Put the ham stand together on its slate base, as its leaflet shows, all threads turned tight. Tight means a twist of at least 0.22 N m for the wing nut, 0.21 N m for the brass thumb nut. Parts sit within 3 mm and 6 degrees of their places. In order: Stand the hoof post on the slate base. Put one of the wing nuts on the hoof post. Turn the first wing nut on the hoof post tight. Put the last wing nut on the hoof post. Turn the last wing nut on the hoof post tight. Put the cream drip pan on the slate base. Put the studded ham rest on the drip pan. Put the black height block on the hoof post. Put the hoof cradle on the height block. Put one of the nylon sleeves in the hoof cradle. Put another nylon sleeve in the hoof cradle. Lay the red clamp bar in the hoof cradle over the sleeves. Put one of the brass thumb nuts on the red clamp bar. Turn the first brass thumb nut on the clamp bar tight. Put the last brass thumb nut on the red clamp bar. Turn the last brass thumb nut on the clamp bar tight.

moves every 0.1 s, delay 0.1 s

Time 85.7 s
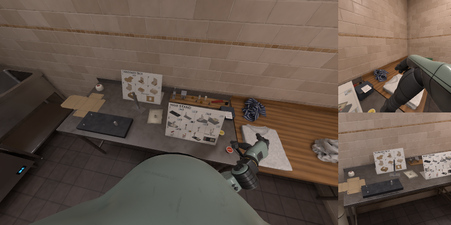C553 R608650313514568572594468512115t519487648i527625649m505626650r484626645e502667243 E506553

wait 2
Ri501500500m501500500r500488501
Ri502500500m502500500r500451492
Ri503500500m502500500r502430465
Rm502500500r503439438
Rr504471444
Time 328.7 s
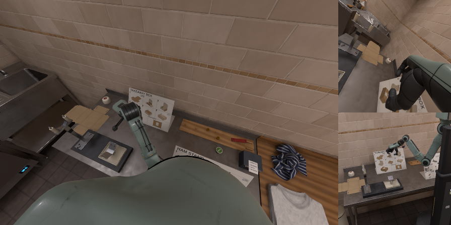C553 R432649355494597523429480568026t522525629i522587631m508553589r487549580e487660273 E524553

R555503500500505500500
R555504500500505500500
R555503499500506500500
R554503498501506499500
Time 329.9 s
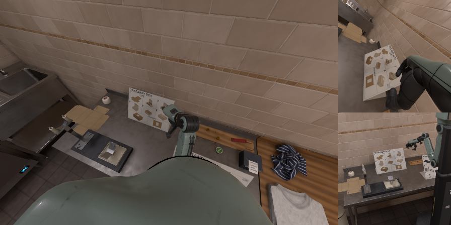C553 R503651350498596528450475583025t522526629i522587631m507553589r487549580e508666255 E524553

R554501492500507499500
R554502492500507499500
R554502492499507499500
R554502492498507499500
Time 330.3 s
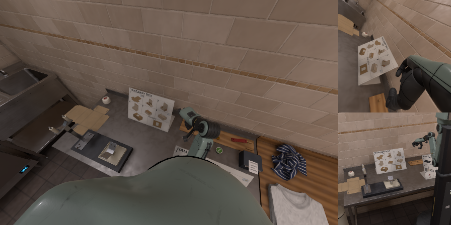C553 R527652346501596529458474587025t522526629i522587631m507553589r487549580e512666254 E524553

R555502493498507498500
R555502493497507498500
R554503494496506499500
R555502496496505499500
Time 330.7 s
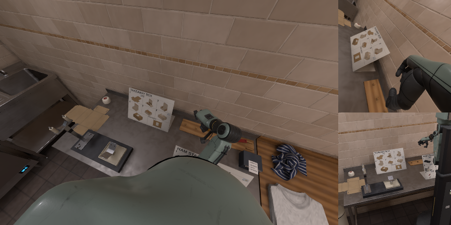C553 R551652342504597526467477591025t522526629i522587631m507553589r487549580e519665257 E524553

R556501497495506499500
R555501497495506499500
R554501497494505500500
R555500498494506500500
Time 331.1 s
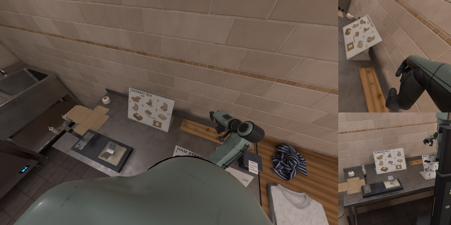C553 R574653340506598519474483595025t522526629i522587631m507553589r487549580e532661263 E524553

R555500499495507500500
R554501500495507501500
R554503501495507501500
R554506503496508500500
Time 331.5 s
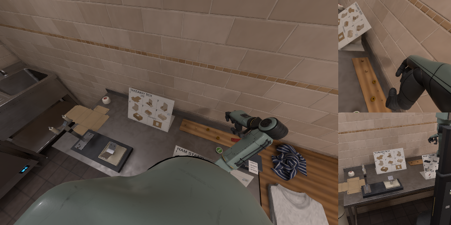C553 R598654339505599510483491598025t522526629i522587631m507553589r487549580e547654268 E524553

R552513504498510500500
R550520504499511500500
R546527505499511499500
R542533505500510497500
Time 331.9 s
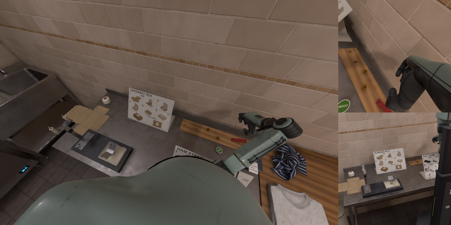C553 R621661340503600506497494600025t522526629i522587631m507553589r487549580e558647271 E524553

R536538505501509496500
R532542504502509497500
R528546504502507497500
R524549504501506496500
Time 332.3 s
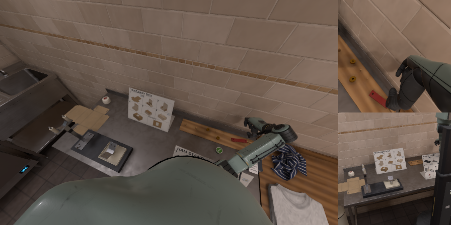C553 R637678342506600506510494599025t522526629i522587631m507553589r487549580e561645270 E524553

R519551504501505496500
R515551503502503496500
R511549502
R507544502501501497500
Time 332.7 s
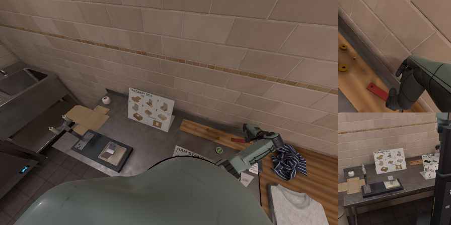C553 R645700343510599506515492599025t522526629i522587631m507553589r487549580e562644270 E524553

R504535501
R501526501
R500513501
R499504500
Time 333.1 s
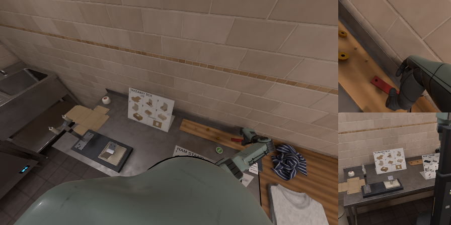C553 R647714344512599507516491598025t522526629i522587631m507553589r487549580e565642272 E524553

hold
R499501500500501500500
hold
hold
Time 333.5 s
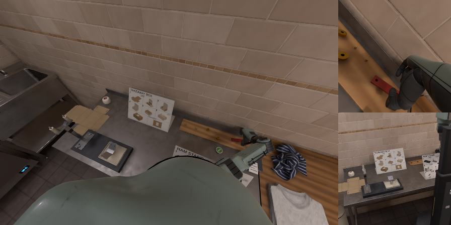C553 R647714344512599507517491598025t522526629i522587631m507553589r487549580e565642272 E524553

R498509500
R498516499
R497520499
R497521499
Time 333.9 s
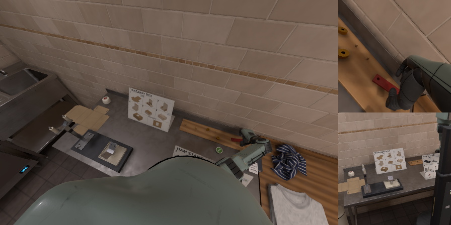C553 R647718344513599507517491598025t522526629i522587631m507553589r487549580e565641272 E524553

R497520499
R498516500
R499509499
hold
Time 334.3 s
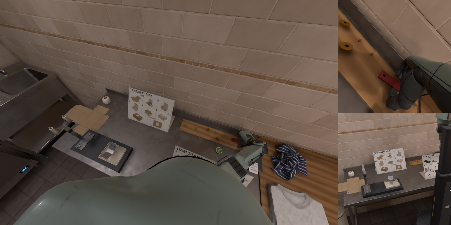C553 R646725344512599507517491598025t522526629i522587631m507553589r487549580e568639273 E524553

hold
hold
Rt500502500i500498500
Rt501505500i501495500
Ri501495500
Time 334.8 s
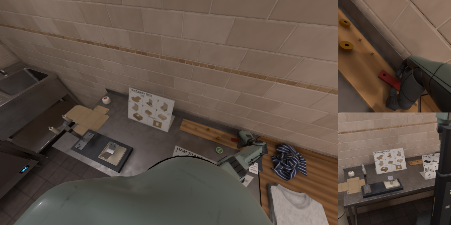C553 R646725344512599507517491598023t522527629i522586631m507553589r487549580e568639273 E524553

Ri501495500
Rt500502500i500495500
Ri501495500
Rt500502500i501495500
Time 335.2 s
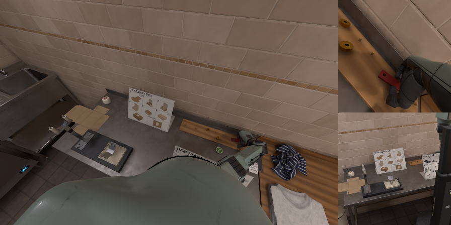C553 R646725344512599507517491598016t523531629i523580631m507553589r487549580e568639273 E524553

Rt500503500i501495500
Rt500504500i500495500
Rt500501499i500497499
Rt500507497i501493496m500500497r500500497
Rt501512494i502488493m501500496r500500496
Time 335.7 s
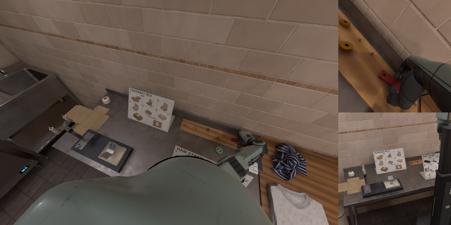C553 R646725344512599507517491598012t522533629i524576631m507553589r487549580e568639273 E524553

Rt501514494i502487493
Rt501515494i502485493m500500496r500500496
Ri503485493m500500496
Rm500500496r500500497
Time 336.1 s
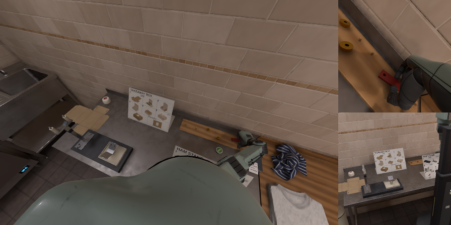C553 R646725344512599507517491598011t522534629i523576631m508553584r487549575e568639273 E524553

Rm500500496r500501497
hold
Rm500500496r500501497
hold
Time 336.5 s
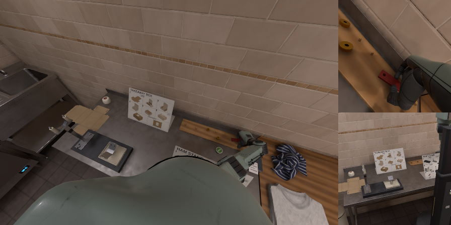C553 R646725344512599507517491598011t522534629i524576631m508553580r487550571e568639273 E524553

Rm500501497r500501497
hold
hold
R499499500r500501499
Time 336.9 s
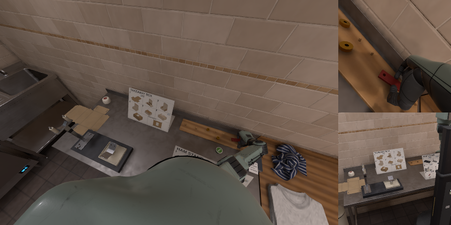C553 R646725344512599507517491598011t522534629i524576631m508554576r487551568e568639273 E524553

R499493500e500491500
R499484500e501481500
R500477500e500477500
R499477499e500479500
